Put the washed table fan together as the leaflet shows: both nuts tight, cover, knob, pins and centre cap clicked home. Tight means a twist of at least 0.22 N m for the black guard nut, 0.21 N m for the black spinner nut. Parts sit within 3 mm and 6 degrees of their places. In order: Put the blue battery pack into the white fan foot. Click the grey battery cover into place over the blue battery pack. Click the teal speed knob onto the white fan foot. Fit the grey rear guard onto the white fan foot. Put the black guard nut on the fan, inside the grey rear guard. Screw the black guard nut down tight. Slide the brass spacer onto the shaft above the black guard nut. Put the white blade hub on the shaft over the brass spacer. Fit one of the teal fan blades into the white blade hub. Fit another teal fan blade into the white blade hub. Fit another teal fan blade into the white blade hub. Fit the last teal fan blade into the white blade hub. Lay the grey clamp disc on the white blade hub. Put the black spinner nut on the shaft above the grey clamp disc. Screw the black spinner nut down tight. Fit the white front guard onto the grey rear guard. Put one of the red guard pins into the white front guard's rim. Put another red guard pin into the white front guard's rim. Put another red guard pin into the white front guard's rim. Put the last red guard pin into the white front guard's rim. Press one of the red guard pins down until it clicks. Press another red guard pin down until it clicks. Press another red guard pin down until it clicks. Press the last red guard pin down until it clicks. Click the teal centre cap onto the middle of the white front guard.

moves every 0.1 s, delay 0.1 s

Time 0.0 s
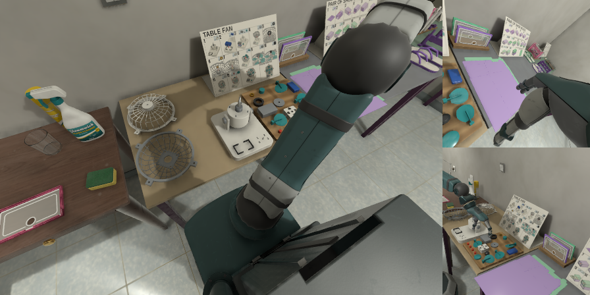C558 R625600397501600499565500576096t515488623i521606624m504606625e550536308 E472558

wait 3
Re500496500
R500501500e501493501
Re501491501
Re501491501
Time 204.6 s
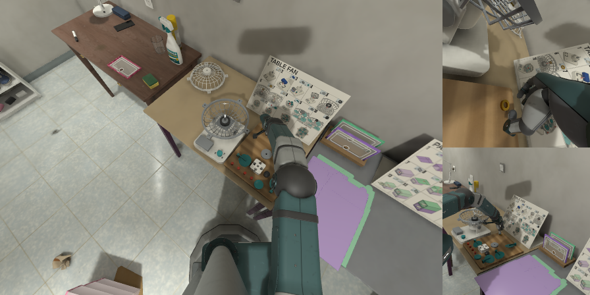C565 R560709376522597503487500599019t517523606i517571607m506543574e544607275 E590565

R499518500
R500515500
R500510499500500500500
R500505499
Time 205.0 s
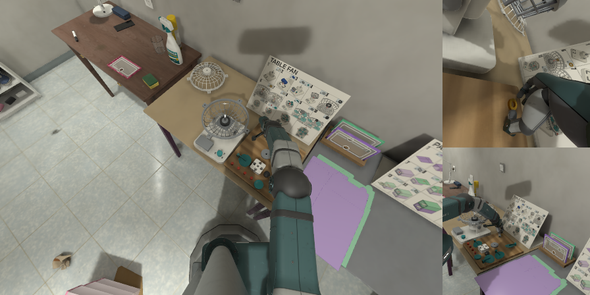C565 R560715376522597503487500599019t517523606i517571607m506543574e544613274 E590565

hold
hold
hold
Rt501505500i501496501
hold
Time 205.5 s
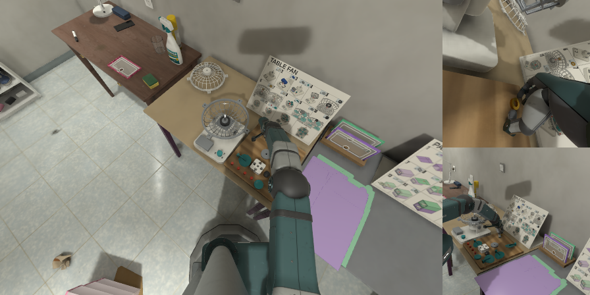C565 R560716376522597503487500599019t517523606i517571607m506543574e544614275 E590565

Ri501495500
Ri500495500
Rt500501500i500495500
Rt500501500i500495500
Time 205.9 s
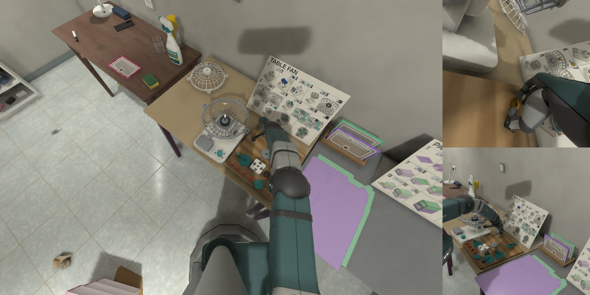C565 R560716376522597503487500599012t518528606i518566607m506543574e544614275 E590565

Rt500498500i500499500
Rt500501499i500499499m500500499
Rt500503498i500497498m500500497
R500499500
R500498500t500503499m500500497
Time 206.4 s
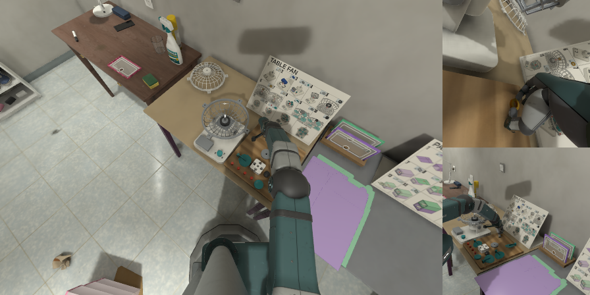C565 R560716376522597503487500599010t517528606i518563607m506543573e544614275 E590565

R500496500t500501500i500497500m500500497
R500494500i500498500m500500497
R500490500m500500497
R500485499
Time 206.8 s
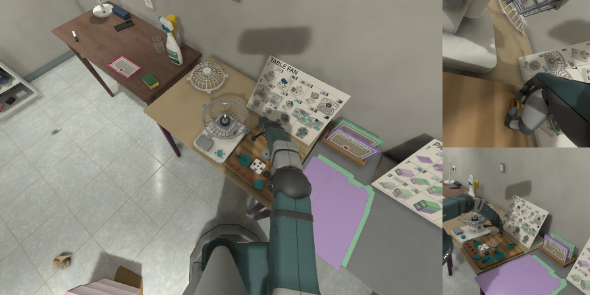C565 R560715376522597503487500599009t518529606i518563608m506543569e544613275 E590565

R500472500t500501500i501497499
R499460500
R496449500
R490445501499498500500
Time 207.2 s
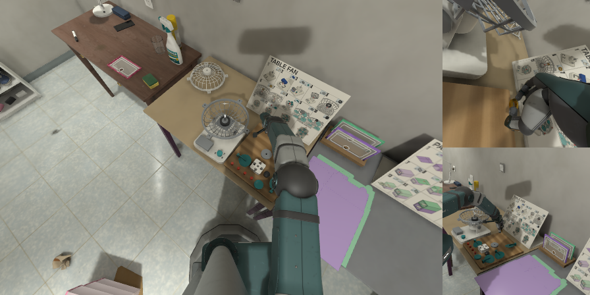C565 R560706376522597503487500599009t518529607i518563608m506543567e544602274 E590565

R476448502499496500500t500502499i500496499
R461455502499494500500t500503498m500501499
R450465501500493500500i500496498m500501498
R445473500500492500500t500504498i501495498
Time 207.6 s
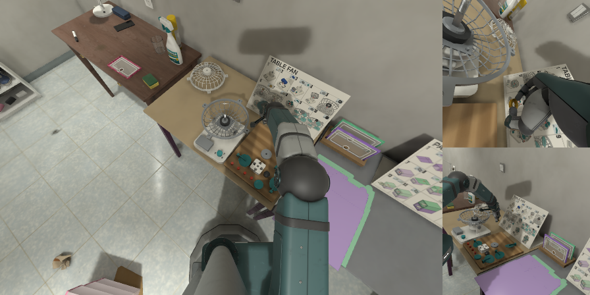C565 R550682377522597504482500598009t518529607i518563608m506544567e539585272 E590565

R442479498499491500500m500500498
R441480497499491500500m500500498
R444482495500492500500i501495497
R449485494500493500500
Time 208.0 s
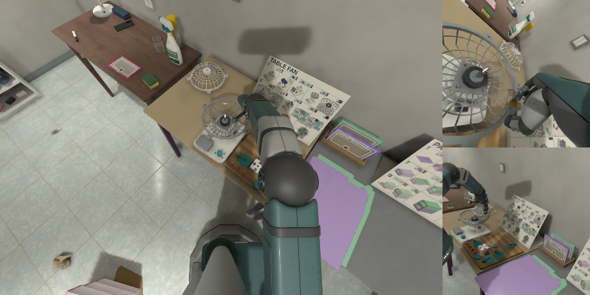C565 R526672377522597507469500595009t518529607i518563608m506544565e529577269 E590565

R458492494500494500500
R466500495500495500500
R479508496500497500500
R491511498
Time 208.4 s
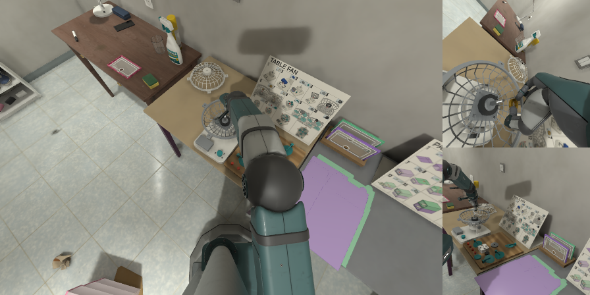C565 R508668374521597509460500592009t518529607i518563608m506544564e522575267 E590565

R497508499
hold
R499500500500500500500
hold
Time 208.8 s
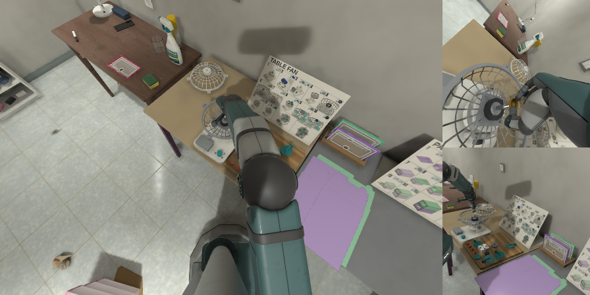C565 R506672374520597509459500591009t518529607i518563608m506544564e520576268 E590565

hold
R500500499
hold
hold
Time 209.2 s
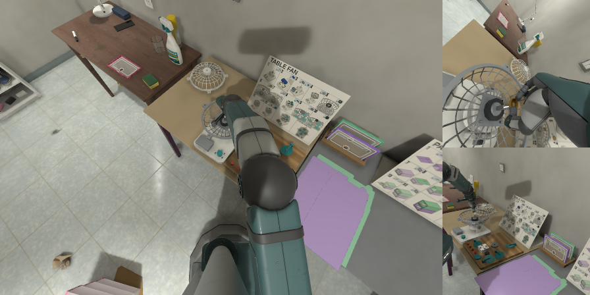C565 R506672374520597509459500591009t518529607i518563608m506544564e520576268 E590565

hold
R501501500501499499500
R501504500502497498500
R501508500501497498500
R500511500
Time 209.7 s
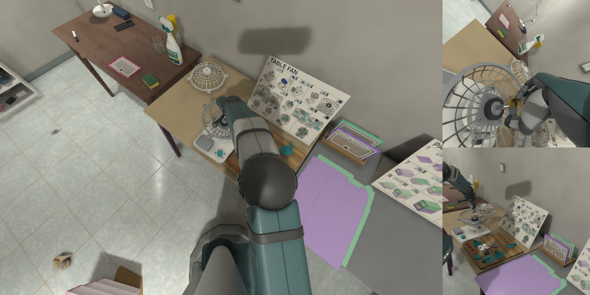C565 R506673374522597511457499590009t518529607i518563608m506544564e520576268 E590565

R500511500
R500509500501500500500
R501506499
R501504499
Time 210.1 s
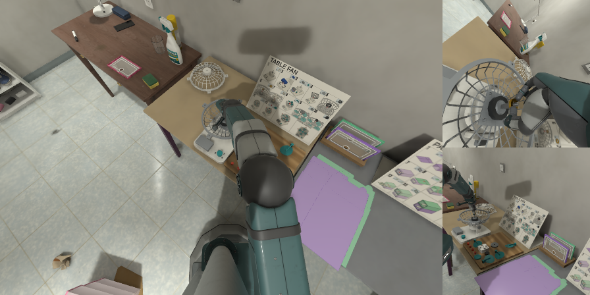C565 R506677374522597512456499590009t518529607i518563608m506544564e520579269 E590565

hold
R500500501
hold
R499500501
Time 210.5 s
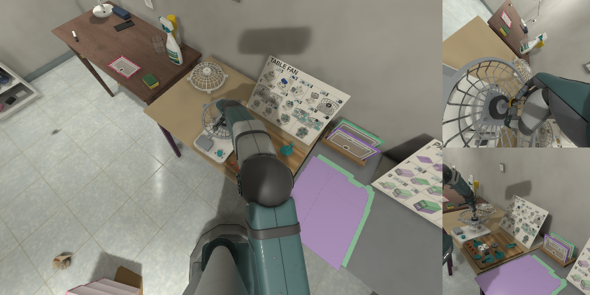C565 R506678374522597512456499590009t518529607i518563608m506544564e520580269 E590565

R499501500
R499501499
hold
R499500499
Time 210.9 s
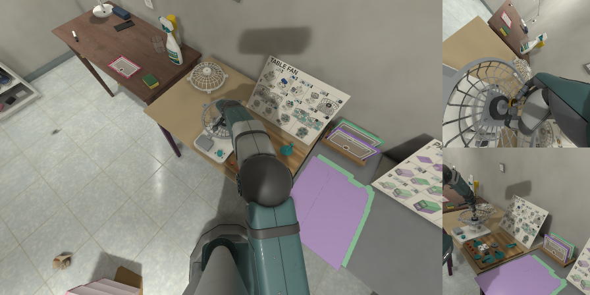C565 R506678374522597512456499590009t518529607i518563608m506544564e520580270 E590565

R500501499
R501501499
hold
R501500500
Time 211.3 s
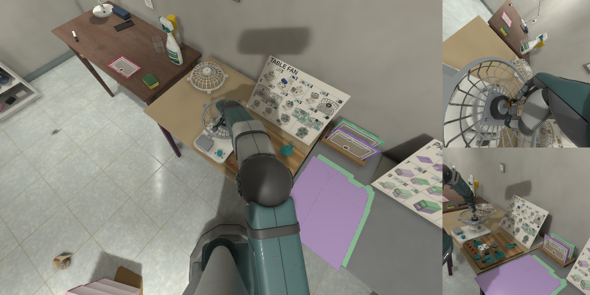C565 R506679374522597512456499590009t518530607i518562608m506544564e520580269 E590565

hold
R501500501
R500501500
hold
R499502499
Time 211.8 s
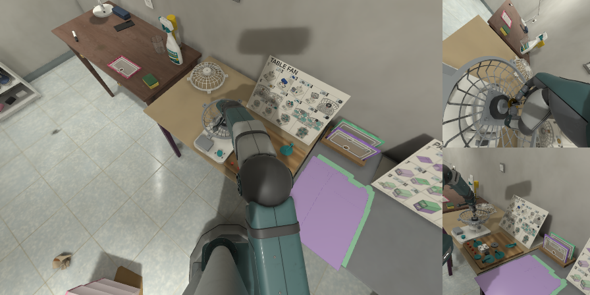C565 R506679374522597512457499590009t518530607i518562608m506544564e520580270 E590565

R499503500
hold
hold
hold
